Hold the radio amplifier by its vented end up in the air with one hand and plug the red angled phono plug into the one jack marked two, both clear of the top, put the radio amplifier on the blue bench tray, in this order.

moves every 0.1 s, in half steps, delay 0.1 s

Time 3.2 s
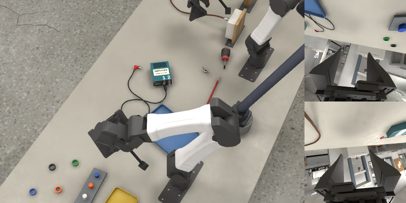C554 R535855612427568495503496400075 L465855467458565564421508440075

hold
R497500492502490499500 L495498511498502501500
R492500478506476498500 L488496528496504501500
R486502459511456495500 L485494559490514500500
R480506436517436493500 L485496595485524496500
R473506419519418492500 L489494624482534495500
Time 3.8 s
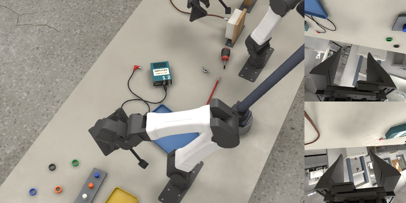C554 R535855610428569492508498400075 L466856471462566565418509443075

R474504409522408492500 L493498645479542495500
R475502403521402495500 L508506652475546493500
R475500401520398498500 L522512648472548490500
R476498402518398502500 L529516645470550492500
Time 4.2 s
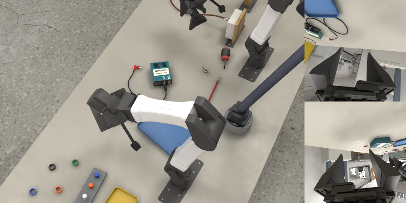C554 R531856600436573476540504408075 L467856489480572566408509461075

R475498403518398505500 L533516640467552494460
R473502404516398509500 L538520639466554497460
R472510403512396511500 L540526640467556498460
R475520403511398512500 L546538634468556500500
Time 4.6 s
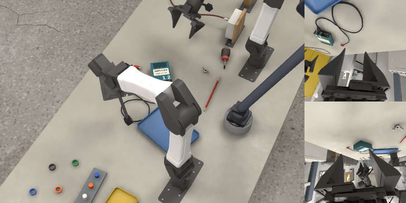C554 R527857587452577457576512437075 L471857514501580560401510488054

R477530404506402513500 L549552627467554501500
R482532410504410512500 L544562610470548502500
R486526423500422510500 L541562591472540502500
R485516440498438508500 L533556565478530503500
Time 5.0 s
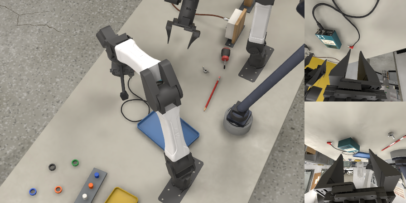C554 R523861573473578444596517478075 L476861538515586549402509515026

R485506454498454508500 L525542543482522502500
R488500465497468507500 L515530529487516502500
R491500472 L506520520
L502516513494506502500
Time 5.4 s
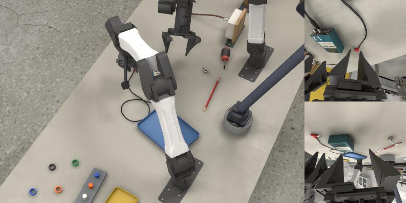C554 R521864564489578439598520508075 L482868551522590538405511530026

hold
hold
L502512499
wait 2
L500522517498504504500
L498532533501504504500
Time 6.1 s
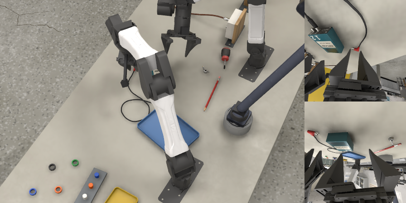C554 R521864563491578438597520512075 L482869553522590537406511531026

L499544544502504506500
L499552547
L499552544501504504500
L498548543501504504500
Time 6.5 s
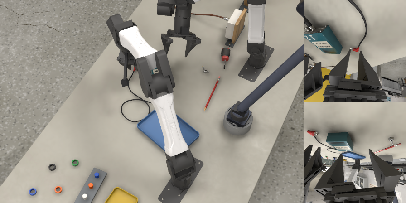C554 R521864563491578438597520512075 L482872556522590537406510532026

L497540538
L497534531
L497526524501502504500
L498520518
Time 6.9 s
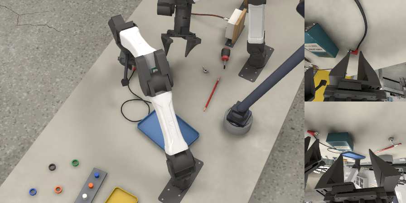C554 R521864563491578438597521512075 L483877561522590537406509534026

L497516514
hold
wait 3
L492506510504500502500
L485500510506498501500
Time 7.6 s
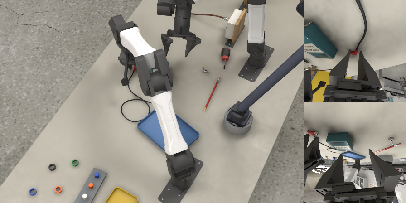C554 R521864563491578438597521512075 L483878562522590537406509534026

L486510507503498501500
L489522505500498500500
L494532502496498498500
L494538499
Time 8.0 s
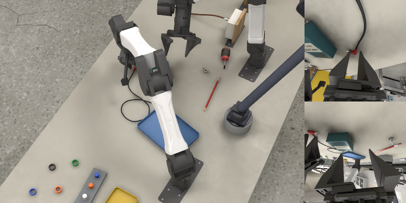C554 R521864563491578438597521512075 L482878562521590538406508534026

L496542498493498497500
L498538497493498497495
L502542492491500497500
L507546485488500496492
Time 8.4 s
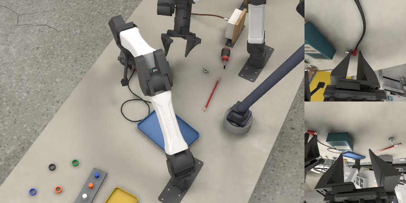C554 R521864563491578438597521512075 L481880563521590538406508534021

L508546483487500495500
L509544482487500495486
hold
hold
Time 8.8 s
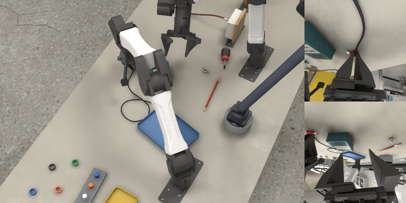C554 R521864563491578438597521512075 L482880563521590538406508534008

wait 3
R492498496498498501500 L505500475492500496500
R490500500501500502500 L502458464497500495500
R472504498504500502500 L501424438497494492500
R451508492507500503500 L500398408495484489500
R427514485509498503500 L490382383492462481500
R408520479511496505500 L482386372490436475500
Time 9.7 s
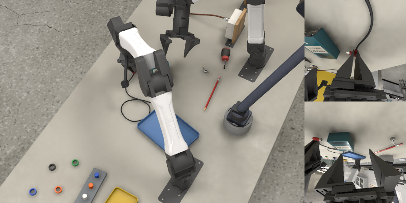C554 R519865562491579439597520512075 L481874555523591535406512531008

R409528478 L483412366485418467500
R421536481 L488442363478410461500
R453546489504502499500 L496460364476408458500
R481550496504502495500 L501462371476410458500
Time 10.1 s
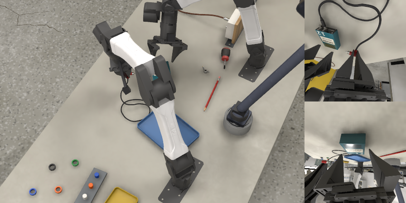C554 R508868559491580441596522515075 L476862539520590538402521501008

R484540501 L503458374479410459500
R481530501504502495500 L503450377482410459500
R491530501506500484500 L503448381484412460500
R503530501505500472500 L508450388486416461500
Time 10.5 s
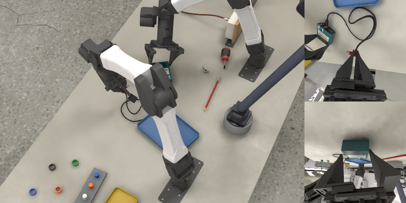C554 R506873558493580441597520515075 L474858520519591536416534459008

R507528500506500467500 L511458403488426465500
R509530499508500465500 L513466420491440470500
R507532500507500471500 L512472440496454476500
R506528498506498477500 L512478458498468482500
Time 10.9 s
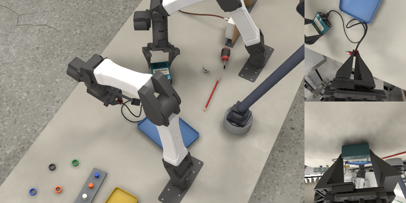C554 R506877558504581442599506515075 L472853502518591538446541427008

R503522501 L511482473501478487500
R500516500 L510486483502486492500
R497512499 L510488490
R497510499504500495500
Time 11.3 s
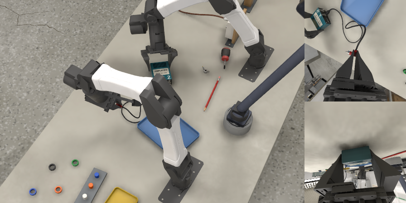C554 R506879558509582443599500515075 L472852498519590538456543421008

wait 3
R494496492499500503500
R493486486497500507500
R493484483
R495484482497500507460
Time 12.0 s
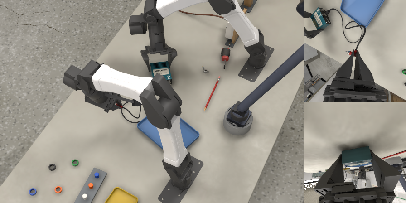C554 R506879558509582443599499515075 L472852498519590538456543421008

R496484483497500507460
R495484486497500507460
R495484486496500505490
R495484486496500505490
R497484485496500505490
R497478485495500503500
R496460481496502501500
R493436476497504499500
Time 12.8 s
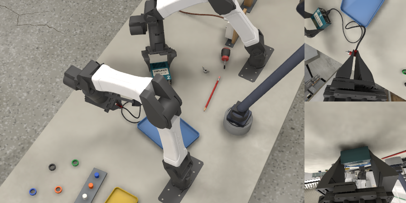C554 R506879558509582443599499515070 L472852498519590538456543421008

R479408473508510502500
R457386473521518510500
R426380466541532528500
R401382459555546545500
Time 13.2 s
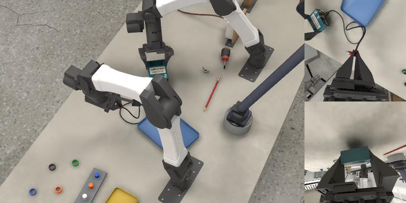C554 R502871555507584446599500512070 L472852498519590538456543421008

R397390449557560558500
R398400444550568565500
R405402447534574571500
R411402452518572572500
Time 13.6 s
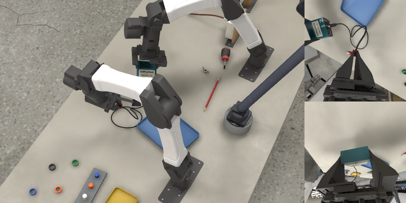C554 R491860544481594470598519497070 L472852498519590538456543421008

R428408459507564566500
R443416466499552559500
R456426475497540548500
R468436481494530538500
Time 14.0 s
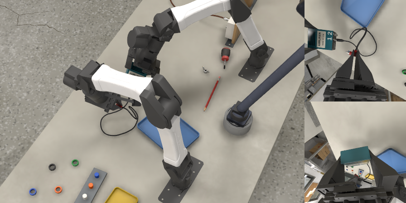C554 R484852537454587484588543477070 L472852498519590538456543421008

R475446485496520529500
R482452488
hold
hold
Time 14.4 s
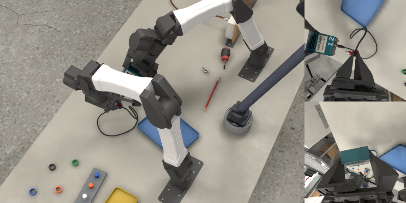C554 R482850535446583489582549470070 L472852498519590538456543421008

hold
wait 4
L508500519510496500500
L509512538518496505500
L515528553523494506500
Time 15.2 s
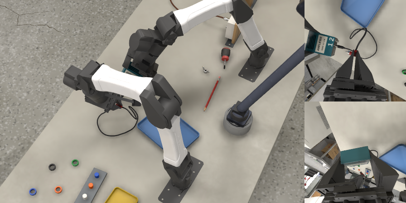C554 R482850535445583489581550469070 L472852498519590538457543421008

L519538562527492503500
L523540565526492502500
L522536560524492500500
L519522552520492501500
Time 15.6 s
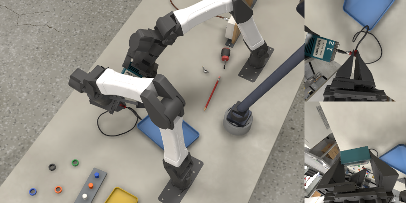C554 R482850535445583489581550469070 L475859503519588544459548423008

L519504545516494501500
L515490536511498502500
L514484527
L512484518
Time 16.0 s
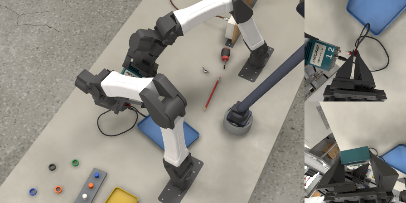C554 R482850535445583489581550469070 L478863508519586548461551424008

hold
hold
hold
hold
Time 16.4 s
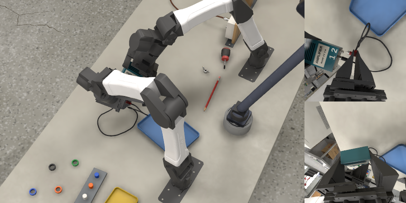C554 R482850535445583489581550469070 L479863510518585549461552424008

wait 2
R490468490498498511500 L506490505506500498500
R491476487500492510500 L505490507505498497500
R490476485501492509500 L505490507507498495500
R491476484
R491476484501492509500 L505490507
R491476484 L506488508507498495500
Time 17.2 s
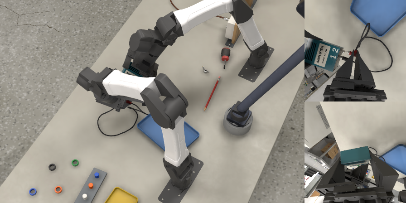C554 R482850534445583489582550471070 L479863510518585549462553424008

R488474479497492509500 L508486512508500494500
R485474474494492512500 L509482516510500493500
R480474468492492513500 L511480519513500494500
R478474461487490514500 L513476523514502493500
R478474461 L513476523
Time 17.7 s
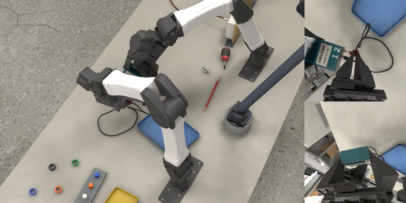C554 R482850533445583488582550472070 L479862510519584550462554425008

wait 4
R475474454484490516500 L515472529
R472474442480488516500 L519464538517502493500
R468470415469480519500 L527450554526504492500
R466466380459472521500 L533432572538508488500
R471460331444460521500 L534410595553514488500
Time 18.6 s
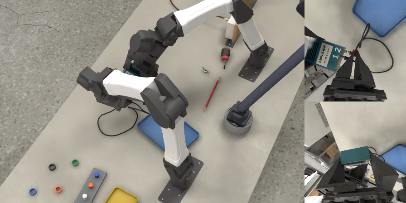C554 R482850533446583488582550472070 L480862511520584551463554424008

R477454280431446523500 L537388618568518490500
R484444241419434524500 L544364635581524488500
R492434207408422525500 L553344648592528485500
R497426182401414525500 L561328655600532482500
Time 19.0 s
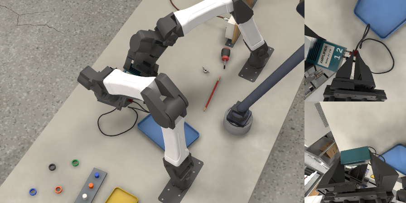C554 R482850531445583486582550473070 L481861512521583551464555425008

R504420160394408527500 L566314659607536482500
R511412145390402527500 L570304661613540481500
L570304658612540479500
R493434225415426525500 L554350631588530483500
R474460318442456521500 L533402594558518489500
R475472401468478517500 L519444555531508496500
R480480470489496512500 L505478518508502502500
R489480512503504508500 L491500494495498506500
R499480537512510504500 L480514478484496511500
R494480523506506505500 L485508486490496510500
R488478504501502509500 L492498498497498507500
R486480497498500508500 L494494502
R487480492
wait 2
R488478496 L496496498499500503514
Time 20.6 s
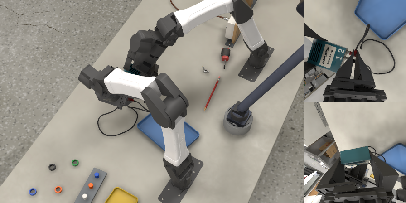C554 R482850533446583487583549473070 L481861512520584550464554424008

L498492494500500500500
L496476488503502501500
R488478496496500508500 L495458479504504499500
L488438469
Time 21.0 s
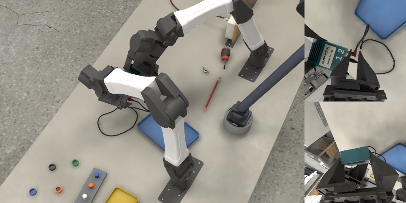C554 R482850533446583487583549473070 L481862512520584550464554424022

R490480490493502507500 L476424461507506500500
R497476471482506510500 L457428455506506498500
R506476445470510509500 L442444450
R519482411453518506500 L437462454501504494500
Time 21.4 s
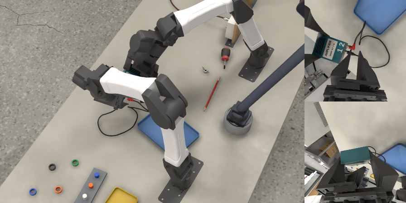C554 R482850533446583487582549472070 L478856508521584550464554424022

R535490379441524502500 L443482459499504491500
R555496350429530496500 L460494470499504491500
R567498333421534491500 L471492479
R575496327418536486500 L480490489502502496500
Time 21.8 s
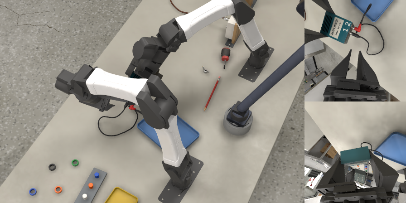C554 R486853524447583480581542460070 L467850501519584551464554424022

R576498331417536482500 L485492496
R574514340424532477500
R567526354434528475500
R553518393447520486500
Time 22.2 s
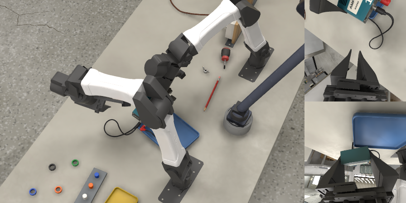C554 R500861501453580462577515438070 L463849499520584550464554424022

R537506433459512497500
R523504470
R516494491481502508500
R507476493484500511500
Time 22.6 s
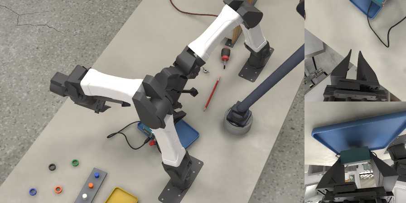C554 R509868491458578454573498432070 L464849499520584550464554424022

R505474494
R504476492488500508500
R499474488
hold
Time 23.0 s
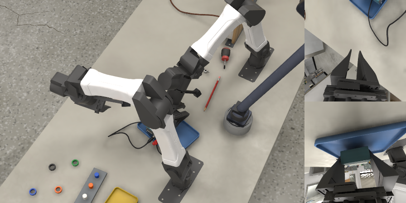C554 R512872493458577452572497431070 L464849499520584550464554424022

hold
hold
R494470495490502510500
R496474501489506512500
R498482504
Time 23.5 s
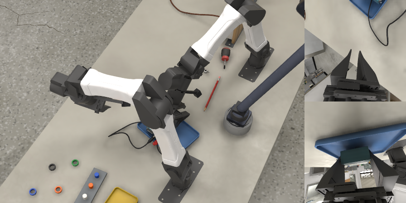C554 R512872493457577452572497431070 L464849499520584550464554424022

R499492503491506511500
R499510503495506506500
R498524501499504503500
R499524503500504500500
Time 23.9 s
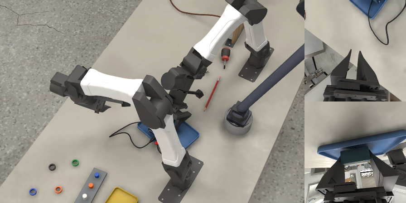C554 R513874494456576452571497430070 L464849499520584550464554424022

hold
hold
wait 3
R502524506502502499500
R502526506502500499500
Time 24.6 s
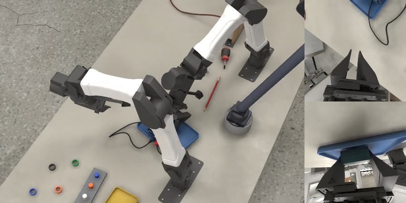C554 R513875494455575451571497430070 L464849499520584550464554424022

R502526506
R503526508503500498510
R506524508504500495500
R505518511
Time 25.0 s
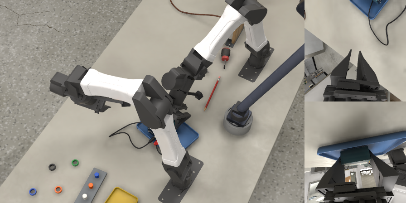C554 R513875494455574451571497430075 L464849499520584550464554424022

R504488512503500498500
R501456516502500499500
R512430521
R523406526499498498500
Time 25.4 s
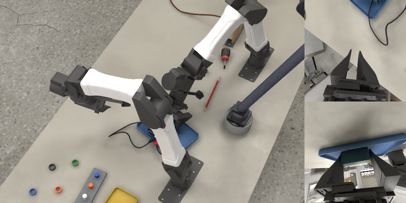C554 R513875494456575452571497430075 L464849499520584550464554424022

R539394539498498501500
R557402555500496500500
R565422562
R566450561504496495500
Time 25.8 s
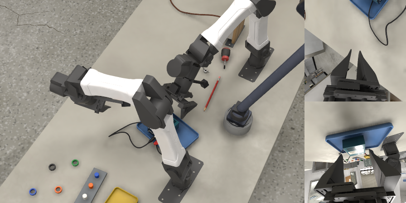C554 R518860499454574450571497430075 L464849499520584550464554424022

R559478554
R546494541506496491500
R532498532505498494500
R521496524502498496500
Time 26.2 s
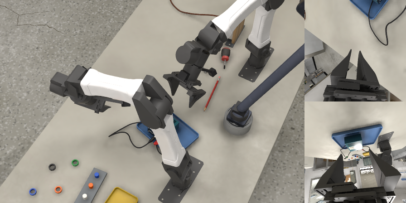C554 R524854505455574451572497430075 L464849499520584550464554424022

hold
hold
hold
hold
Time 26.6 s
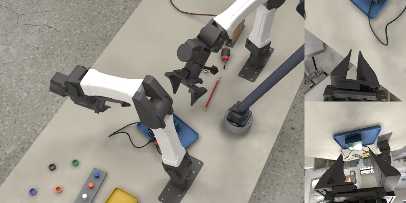C554 R525854506455575451571497430075 L464849499520584550464554424022

R511502512502498499500
hold
hold
hold
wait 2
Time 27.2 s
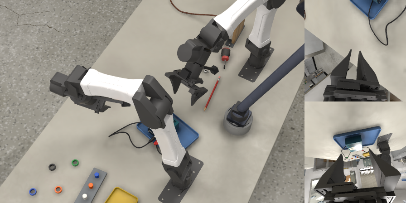C554 R525854506455575451572497430075 L464849499520584550464554424022

hold
hold
hold
hold
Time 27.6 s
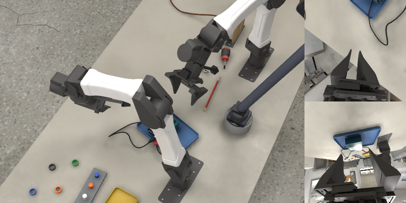C554 R525854506455575451572497430075 L464849499520584550464554424022

hold
